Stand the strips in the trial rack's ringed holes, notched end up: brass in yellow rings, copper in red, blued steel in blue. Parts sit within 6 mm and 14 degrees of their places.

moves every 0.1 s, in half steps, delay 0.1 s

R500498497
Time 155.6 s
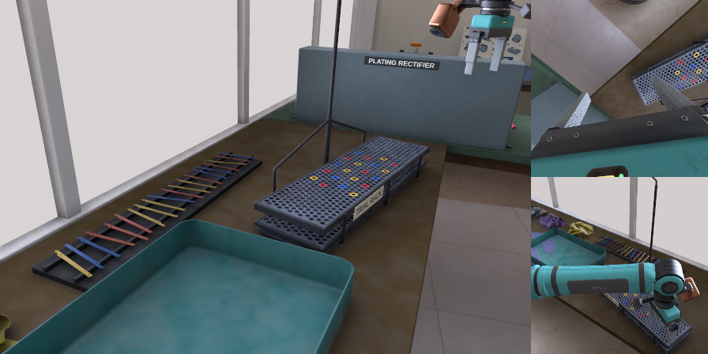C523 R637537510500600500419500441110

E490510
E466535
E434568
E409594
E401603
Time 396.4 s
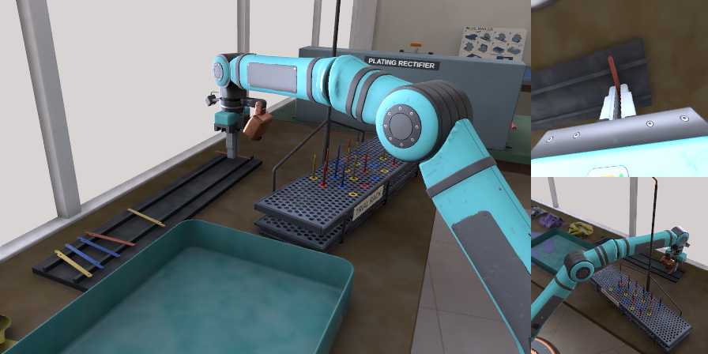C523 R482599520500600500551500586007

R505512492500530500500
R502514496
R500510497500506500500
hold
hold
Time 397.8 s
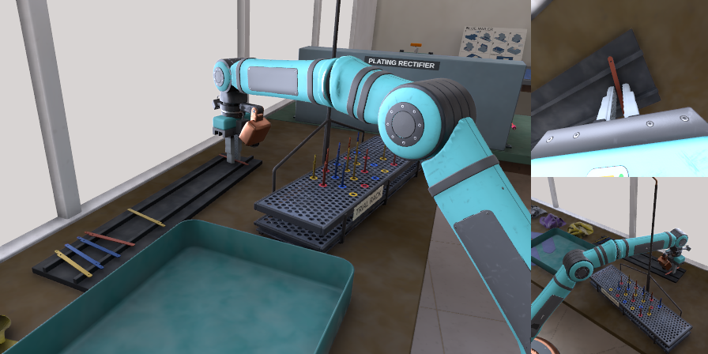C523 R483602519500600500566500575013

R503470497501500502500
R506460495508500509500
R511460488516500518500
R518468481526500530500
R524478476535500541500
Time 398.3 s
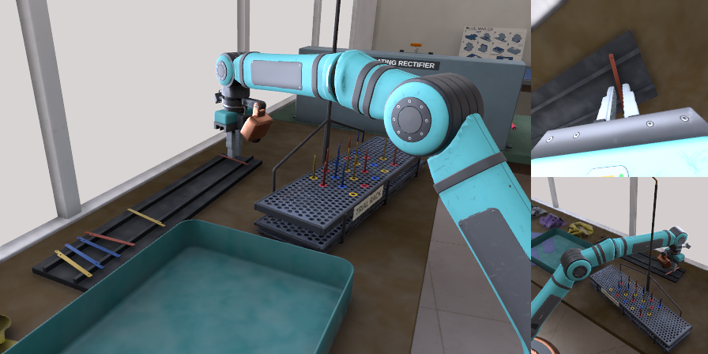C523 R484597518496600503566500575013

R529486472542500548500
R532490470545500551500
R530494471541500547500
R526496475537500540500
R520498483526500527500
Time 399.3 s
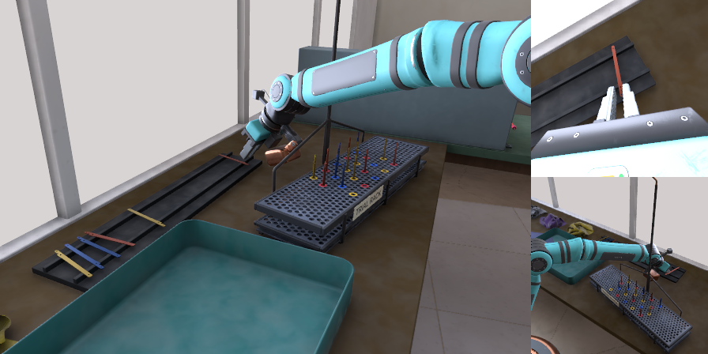C523 R492595511454579540566500575013

hold
hold
R500510497
R497524497
R497532497
R499528498
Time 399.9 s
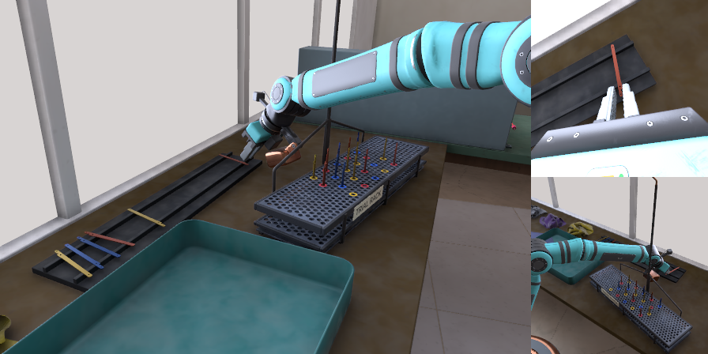C523 R492596511454579541566500575013

R500516497
R502506499
hold
hold
hold
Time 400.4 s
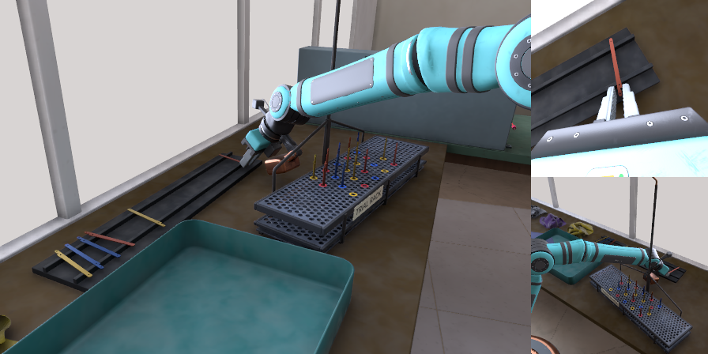C523 R491601511454579541566500575013

R500498497500500500497
hold
hold
R499496498500500500497
hold
R500496500500500500497
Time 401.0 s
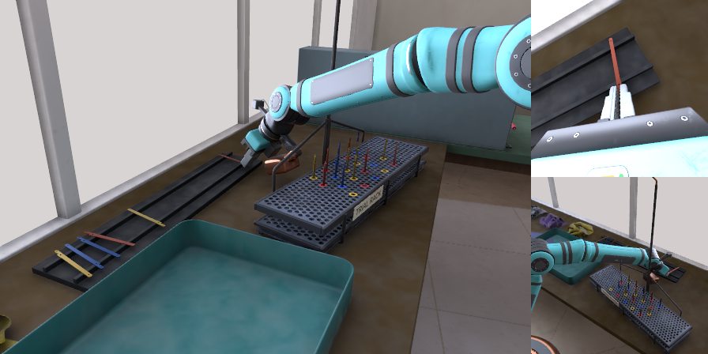C523 R491601511454579540566500575005

R502496499
hold
R500496497501500502508
hold
hold
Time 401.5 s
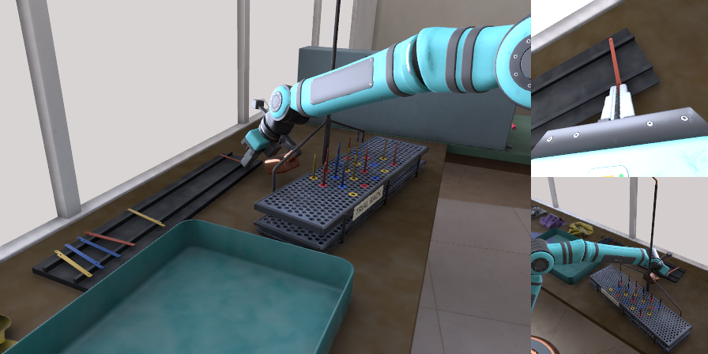C523 R491601511453579541566500575005

R502498499
R502498499500500500508
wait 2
R500480497
R499460496500498497500
R496428490499494487500
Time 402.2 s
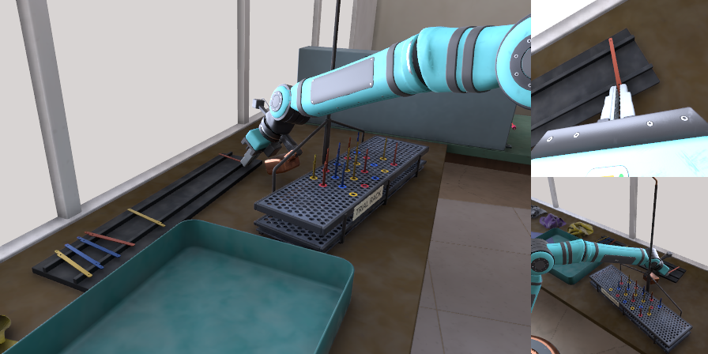C523 R491599511453579541566500575005

R496404477497488476500
R509388453496482464500
R529380428497478461500
R553384404500476464500
R573396392503474473500
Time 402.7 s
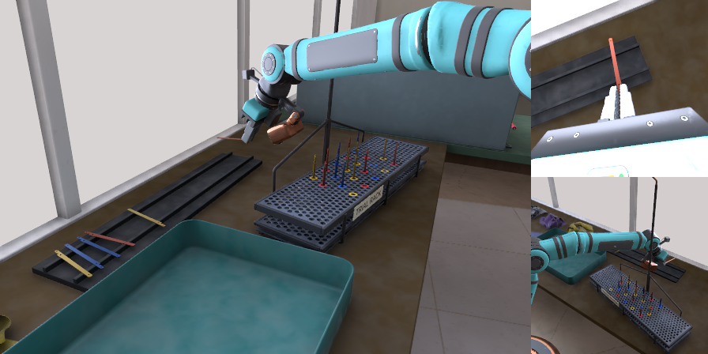C523 R493579503466587535556489582005

R590408386508468483500
R601420389513460487500
R611426398523442488500
R618432411532424483500
R613440435539410480500
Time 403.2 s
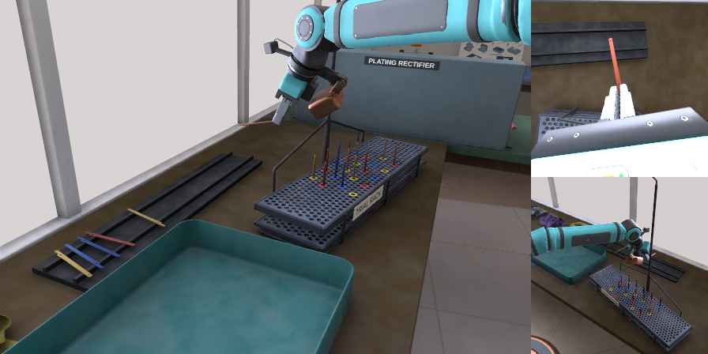C523 R513561481467588534527475593005

R603448457544406478500
R591456479546406478500
R585460494548408478500
R583462503551408477500
R581464514553410477500
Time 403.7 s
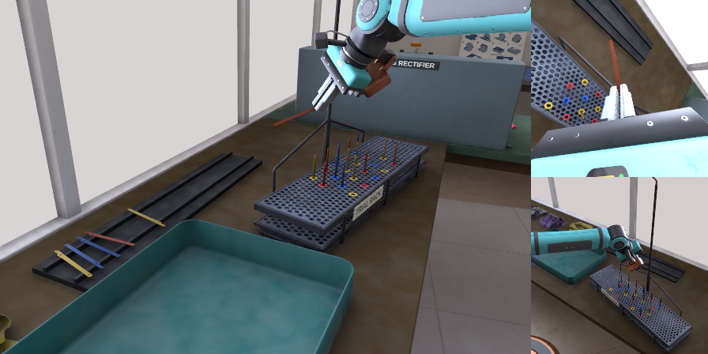C523 R533551474456583535461447575005

R578464519554412478500
R575470529557416477500
R573472536562418477500
R572474543566422475500
R570476548570424474500
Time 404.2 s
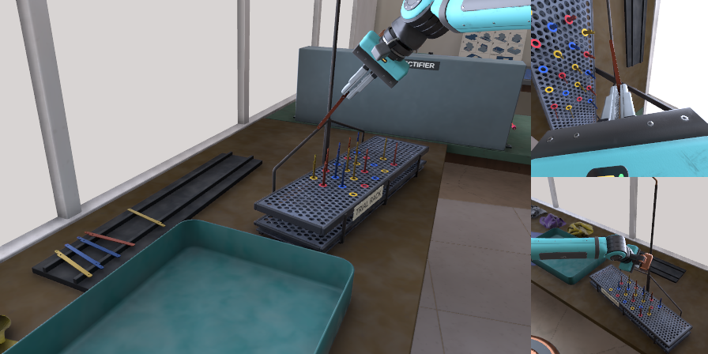C523 R549545480447576537422439512005

R567480550570426472500
R564486552572428471500
R563492554574430468500
R559500552573436468500
R551512547565444470500
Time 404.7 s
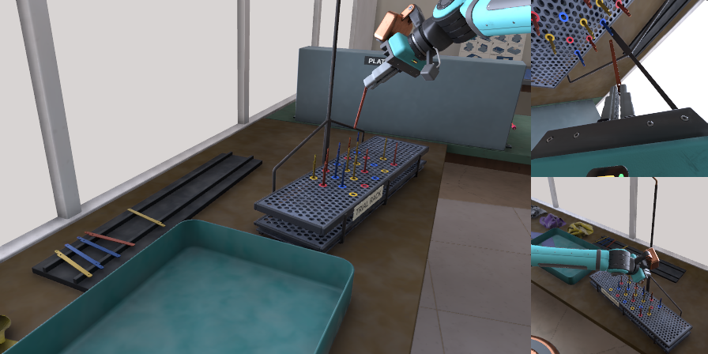C523 R563542491440567544424468444005

R539530535552458475500
R524550521532474484500
R512568508519486491500
R504578502
R502574499
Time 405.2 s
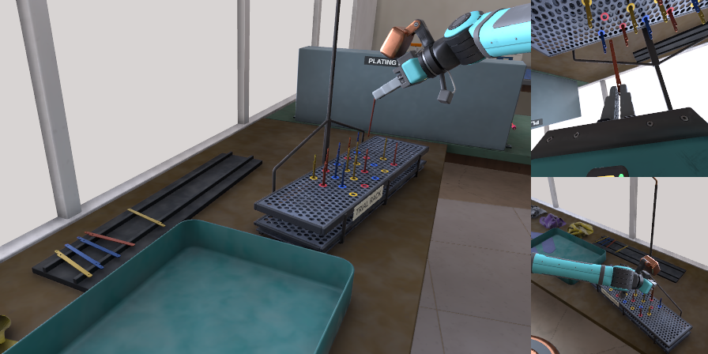C523 R570552497437561548438498422005

R500554497
R499532496
R499514496
hold
hold
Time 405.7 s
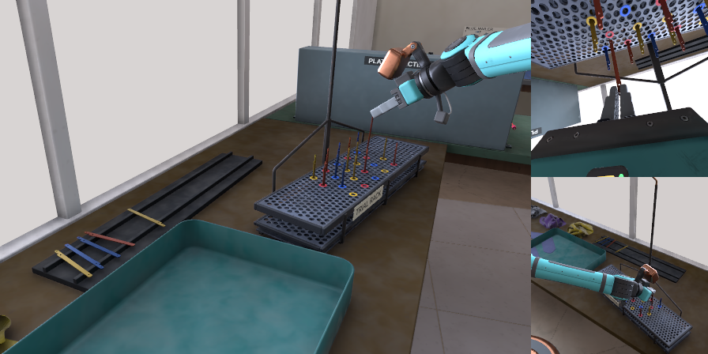C523 R570561497437561548438499421005

hold
R499502498498500497500
R498510497498500494500
R498518497
R499524496
R500540497
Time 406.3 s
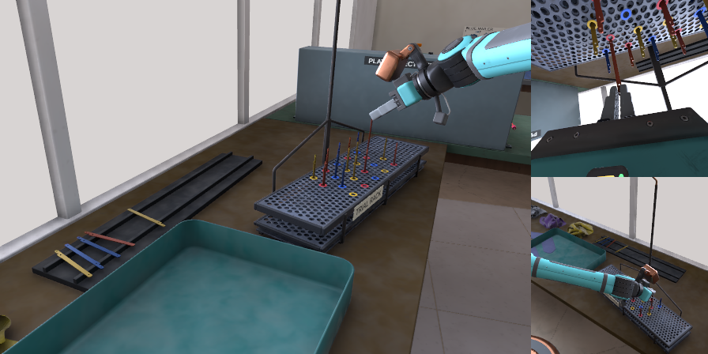C523 R569563497439563547438499421005

R500554497
R500558497
R500552497
R500538497
R500530497
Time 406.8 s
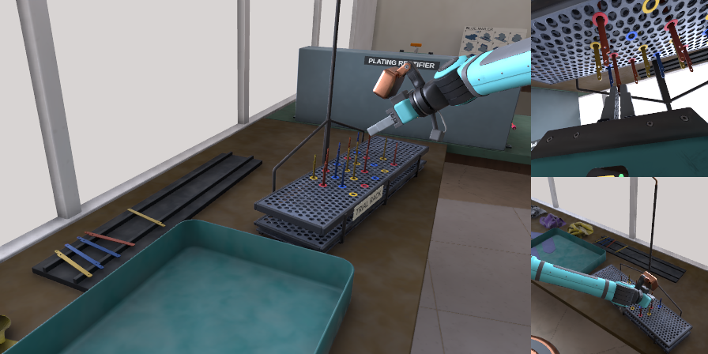C523 R569573497439563547438499421005

hold
hold
R500500497
hold
hold
R500498497500500500510
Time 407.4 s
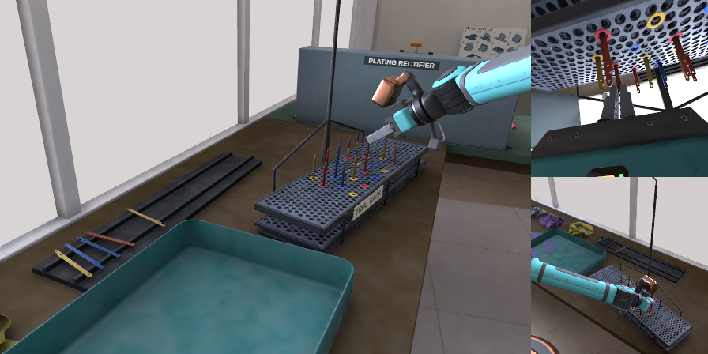C523 R569578497439563547438499421005

R500498497500500500508
hold
hold
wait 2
R500480497
R496464495
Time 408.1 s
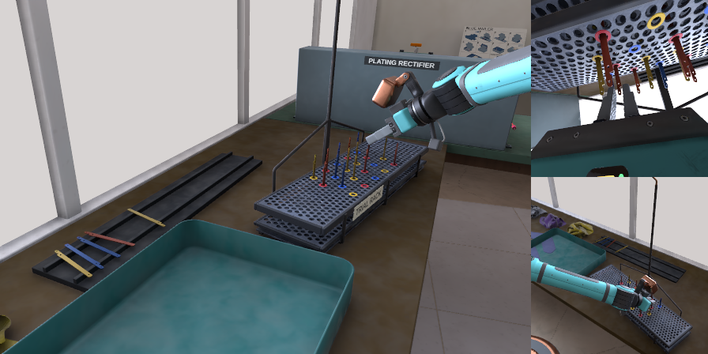C523 R569578497439564547438499421013

R488446484502498499500
R472438471502494496500
R444438445502488493500
R416446420504484489500
R395458401503482488500
